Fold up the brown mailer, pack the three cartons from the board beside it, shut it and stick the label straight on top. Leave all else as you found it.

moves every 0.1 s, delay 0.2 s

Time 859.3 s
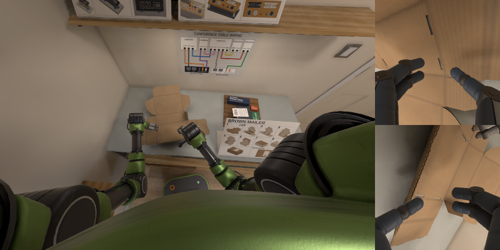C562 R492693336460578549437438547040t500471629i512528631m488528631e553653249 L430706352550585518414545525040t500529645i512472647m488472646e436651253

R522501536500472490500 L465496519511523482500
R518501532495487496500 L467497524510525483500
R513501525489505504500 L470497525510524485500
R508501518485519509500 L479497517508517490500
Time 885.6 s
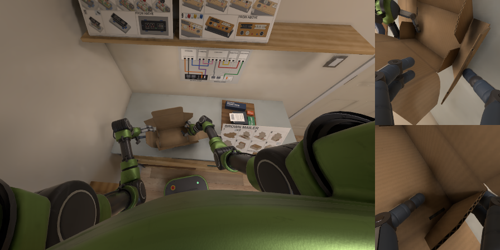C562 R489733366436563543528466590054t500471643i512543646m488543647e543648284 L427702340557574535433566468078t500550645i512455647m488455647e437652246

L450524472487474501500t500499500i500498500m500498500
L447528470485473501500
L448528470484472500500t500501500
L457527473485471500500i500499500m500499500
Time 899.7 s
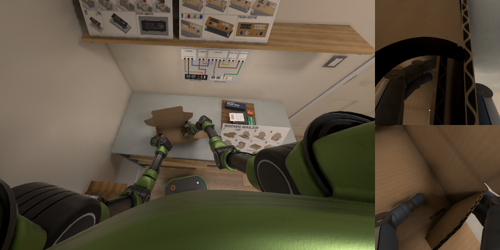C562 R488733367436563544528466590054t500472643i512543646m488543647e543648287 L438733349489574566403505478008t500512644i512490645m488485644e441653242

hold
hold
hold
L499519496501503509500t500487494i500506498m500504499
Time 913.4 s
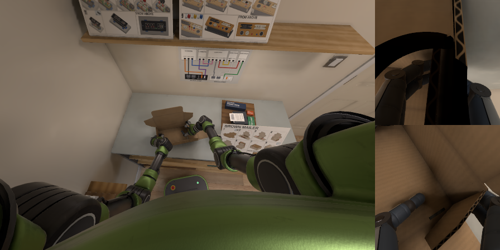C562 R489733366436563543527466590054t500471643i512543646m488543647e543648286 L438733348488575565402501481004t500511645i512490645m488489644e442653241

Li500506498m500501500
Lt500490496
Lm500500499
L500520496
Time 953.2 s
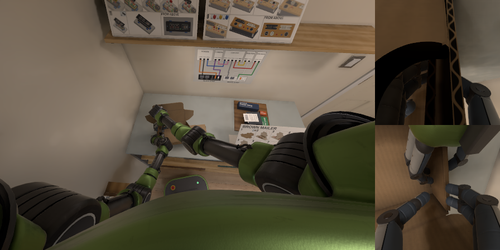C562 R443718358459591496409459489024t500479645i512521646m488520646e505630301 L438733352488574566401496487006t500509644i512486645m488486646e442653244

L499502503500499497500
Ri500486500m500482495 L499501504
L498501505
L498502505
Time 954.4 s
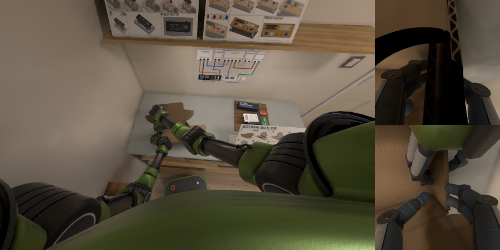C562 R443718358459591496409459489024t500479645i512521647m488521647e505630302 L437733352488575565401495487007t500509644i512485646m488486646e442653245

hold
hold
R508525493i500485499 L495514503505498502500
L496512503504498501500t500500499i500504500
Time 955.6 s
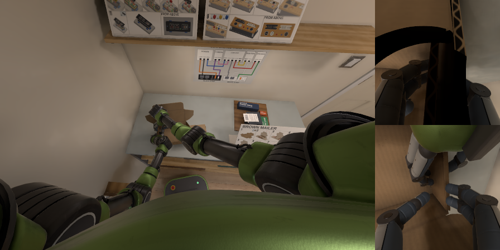C562 R443718358459591496409459488024t500479645i512520646m488520646e505630302 L437733353489575565401497486007t500510644i512486646m488486646e442653246

hold
hold
hold
L498506503502499500500
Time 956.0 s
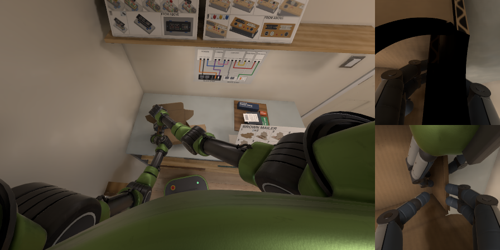C562 R443718358459591496410459488024t500479645i512520646m488520646e505630301 L437733353489575565401497486007t500510644i512485646m488486646e442653246

Ri500485499 L499504501501499498500
L500502498
L500502495500499498500
L500503493501499500500
L499506492502500502500t500499499i500503499m500504499
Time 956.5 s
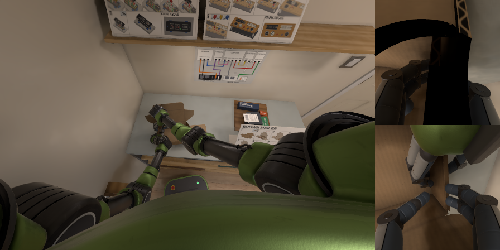C562 R443718358459591496410459488024t500479645i512520646m488520646e506630300 L438733352490575565401499486007t500510644i512486646m488486646e442653244

Rm500481494 L498509494503500505500
L497511495503500506500
Ri500486499 L496514496503500506500i500504499
L495515496504500506500
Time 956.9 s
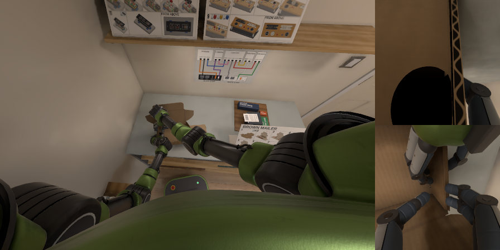C562 R443718358459591496410459488024t500479645i512520646m488520646e506630301 L438733351489574567401497486007t500510644i512485646m488486647e442653243

L495516495504499505500
Rm500481494
hold
L495516495
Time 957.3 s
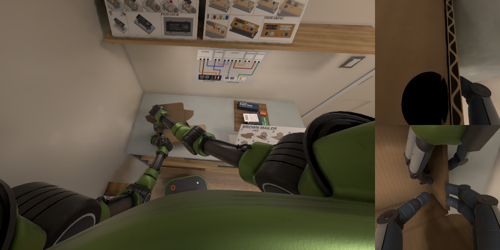C562 R443718358459591496410459488024t500479645i512520646m488520646e505630301 L437733351487573567401494487007t500510644i512485646m488486647e442653244

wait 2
L495517495504498505500
L494519495505498506500
hold
L493520494506498505500
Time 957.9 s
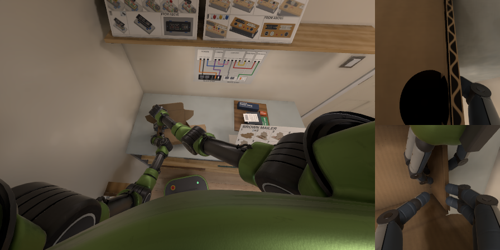C562 R443718358459591496410459488024t500479645i512520646m488520646e505630301 L438733352487573567401493488008t500510644i512484646m488486647e442653244

Ri500485499
hold
hold
L494521494
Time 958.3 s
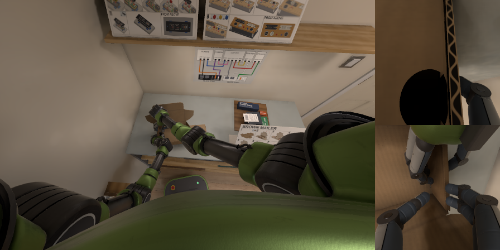C562 R443718358459591496410459488024t500479645i512521646m488520647e505630302 L437733352487572568401495487008t500510644i512485646m488485647e442653244

hold
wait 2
R508519494499500495500t500498500i500486499m500482494 L495518494502500505500t500495498i500508498m500509497
R507511495500500496500 L496514495501500503500t500487494i500514495m500515494
R506504496500500497500t500499500 L497512495500499502500t500483491i500518493m500519492
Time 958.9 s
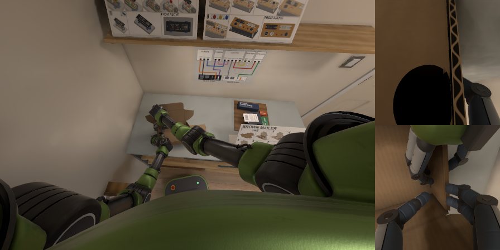C562 R443718358459591496410459488024t500479645i512521646m488520647e506630302 L437733352487572568401496486007t500509644i512485646m488485647e442653244

R506496497500500498500t500496500i500490499m500485494 L498509495501498500500i500518493
R512486496501500500500t500493500i500495499m500490495 L498508495501498499500
R521476494503500502500i500497498m500492495 L498507495
R533469492504500506500i500503499m500507501
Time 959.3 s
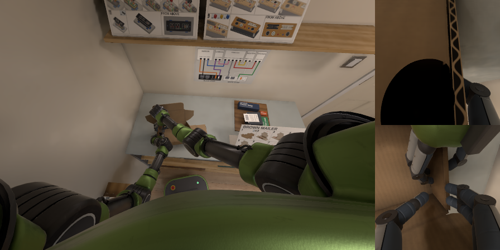C562 R445716356459591495410459489025t500476645i512520649m488517646e510634296 L439732350489574566401497486004t500508643i512486645m488487646e442653241

R546469490505500508500i500510500m500514504
R557477490505500509500i500510500m500514504
R564486492504499509500i500508500m500510502 L499507496501499501500
R568495495503499510500
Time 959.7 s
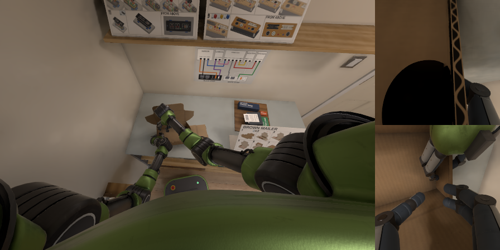C562 R453708354455589499412455487031t500471645i512520647m488518645e520642288 L438733349489574566401497486004t500508643i512487646m488487646e442653240

R570500498503499510500
R570503499503499510500
R569504499504499510500
R569506497504499510500
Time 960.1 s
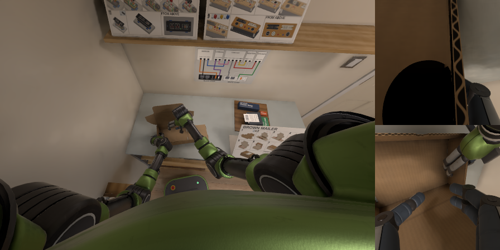C562 R478705352444583502418445484040t500471645i512528647m488528647e539651272 L438733350489574566401498486004t500508643i512487646m488487646e442653241

R568508495503499510500
R564515487503499509500
R559522479503499509500
R553530471503499508500
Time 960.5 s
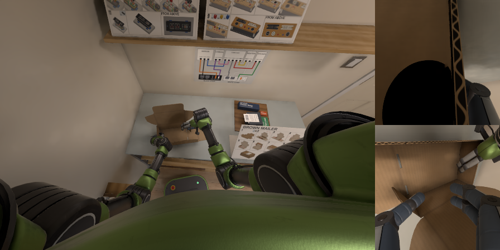C562 R498706352435576504425437481040t500471645i512528647m488528647e546653264 L438733350489574566401498486004t500508643i512487646m488487646e442653241

R545533464503499507500
R530528454502499505500
R513519449501499503500
R491509463
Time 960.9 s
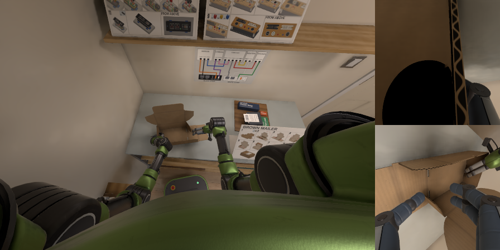C562 R516715344428569505432430478040t500471645i512528647m488528647e549653252 L438733350489574566401498486004t500508643i512487646m488487646e442653241

R474504486
R469501511
R471501526
R475501534
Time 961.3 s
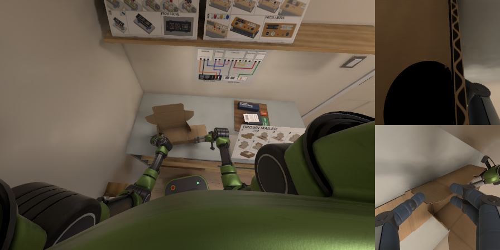C562 R515719332426567505434429477040t500471645i512528647m488528647e550652242 L438733350489574566401498486004t500508643i512487646m488487646e442653242

R475501535
R471501530
R466500523
R462499513
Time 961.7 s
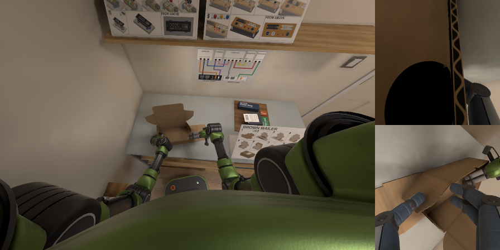C562 R507720341426567505434429477040t500471645i512528647m488528647e549653250 L438733350488574566401497486004t500508643i512487646m488487646e442653241

R460499503
R460498492
R463499481
R469499472
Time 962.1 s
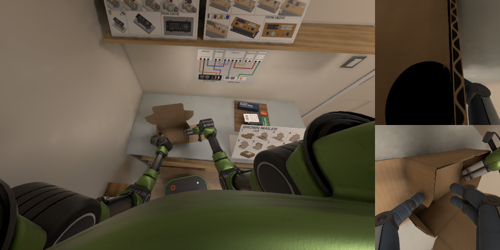C562 R496720347426567505434429477040t500471645i512528647m488528647e548653258 L438733350488574566401497486004t500508643i512487646m488487646e442653241

R476499468500500501500
R485499475
R494500488t500501500
R507500510
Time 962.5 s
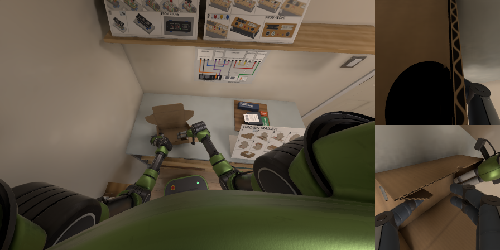C562 R484719338426567505434429477040t500470645i512528647m488528647e549653254 L438733350489574566401497486004t500508643i512487646m488487646e442653241

R519501527
R533501534
R543501530501500500500
R553500524504500498500
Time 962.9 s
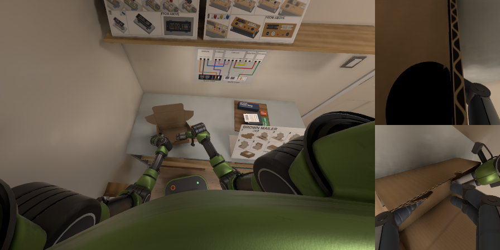C562 R487719342426567505434428477040t500471645i512528647m488528647e548653257 L438733350489574566401497486004t500508643i512487646m488487646e442653241

R556499521508500496500
R544499530511499496500
R525500540512499496500
R502500543511498496500
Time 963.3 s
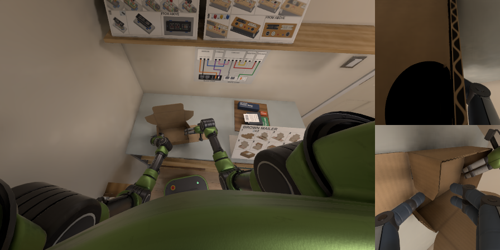C562 R504719350427568508433431473040t500471645i512528647m488528647e548653258 L438733350489574566401497486004t500508643i512487646m488487646e442653241

R486500534509499497500
R474499512506499498500
R469498491
R464498481
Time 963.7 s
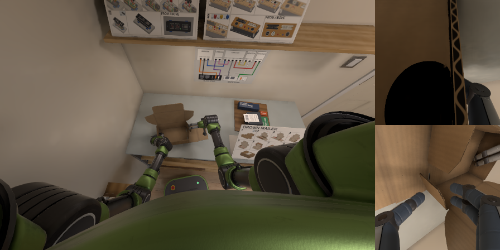C562 R506720362429569514432436465040t500471645i512528647m488528647e547653265 L438733350488574566401497486004t500508643i512487646m488487646e442653241

R461498482
R458499491
R457500502
R459501513
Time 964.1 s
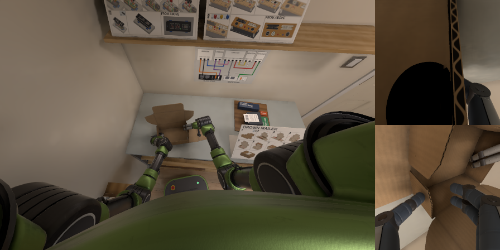C562 R493719359429569516431438463040t500471645i512528647m488528647e546653263 L438733350488574566401497486004t500508643i512487646m488487646e442653241

R465502520
R476501518
R490500509
R509498492
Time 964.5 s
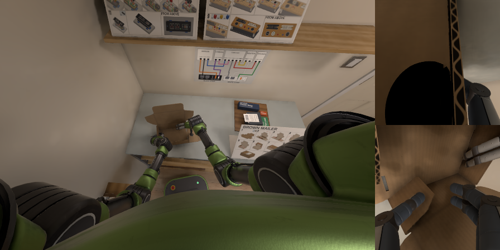C562 R482720362429569516431438463040t500471645i512528647m488528647e543652269 L438733350488574566401497486004t500508643i512487646m488487646e442653241

R527497479
R542498478t500499500
R550499485
R556499493496500501500
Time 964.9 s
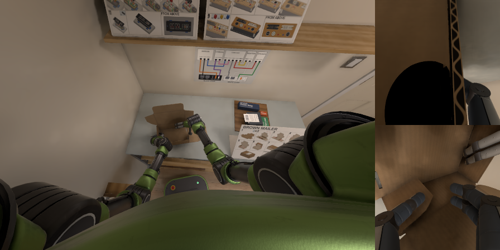C562 R484719360429569516431438463040t500471645i512528647m488528647e545652266 L438733350489574566401497486004t500508643i512487646m488487646e442653241

R560500497492500501500
R562500498487500502500
R563500497485500502500
R564500496483501502500
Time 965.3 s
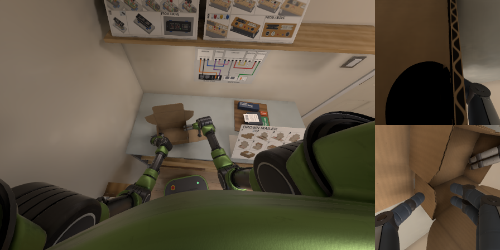C562 R500719358429569514432436465040t500470645i512528647m488528647e547653262 L438733350488574566401497486004t500508643i512487646m488487646e442653241

R563501496483501502500t500501500
R558506498485500502500
R551511503488500502500
R541519507
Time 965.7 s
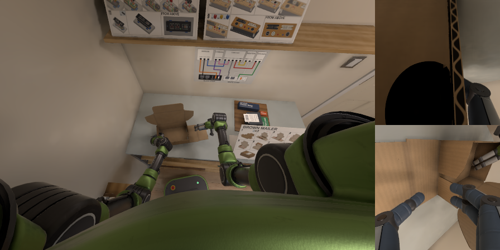C562 R524719357426568500434428480040t500471645i512528647m488528647e550652269 L438733350488574566401497486004t500508643i512487646m488487646e442653241

R531522509
R518518507
hold
hold
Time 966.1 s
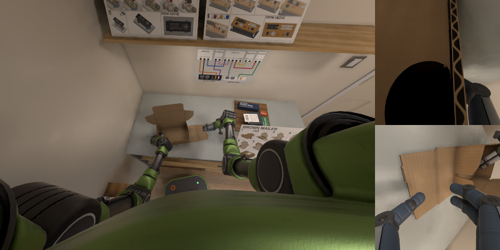C562 R537725358425566495435425486040t500471645i512528647m488528647e553650278 L438733350488574566401497486004t500508643i512487646m488488646e441653241

hold
hold
hold
hold
R499500500
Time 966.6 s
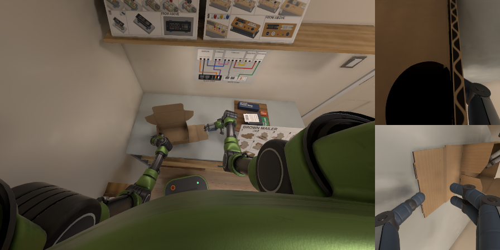C562 R538727359425566495435426486040t500471645i512528647m488528647e553650279 L438733350488574566401497486004t500508643i512487646m488488646e442653241

R498500500
hold
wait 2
R501505502
R502510504500499500500
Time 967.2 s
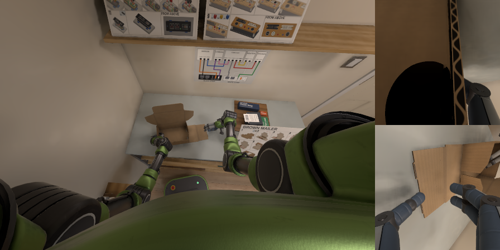C562 R538727359426567495435426486040t500471645i512528647m488528647e553650279 L438733350488574566401497486004t500508643i512487646m488488646e442653241

R499510504
R493505501
R488502498
R486500497
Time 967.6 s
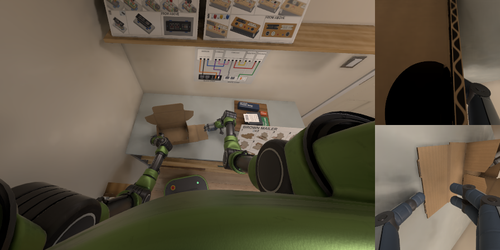C562 R538730360425566494435425485040t500471645i512528647m488528647e554649282 L438733350488574566401497486004t500508643i512487645m488488646e442653241

R489499498
hold
hold
hold
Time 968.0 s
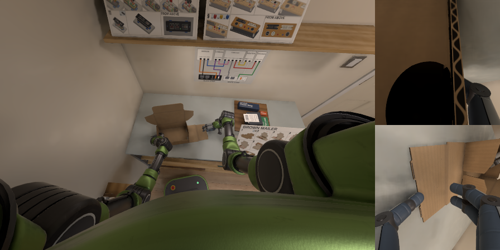C562 R535730360426567494434426485042t500469646i512528647m488528647e553649281 L438733350488574566401497486004t500508643i512487645m488488646e442653241

R493501498t500503500
R491501498t500504500
hold
Rt500505500
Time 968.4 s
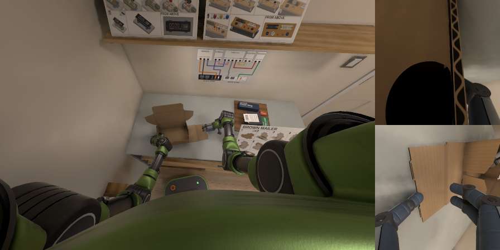C562 R534730360426567494434427485043t500468646i512528647m488528647e552650281 L437733350488574566401497486004t500509643i512488645m488488646e441653241

Rt500506500
R493502497t500507499
Rt500508499
hold
R492497497t500509499
R491490497
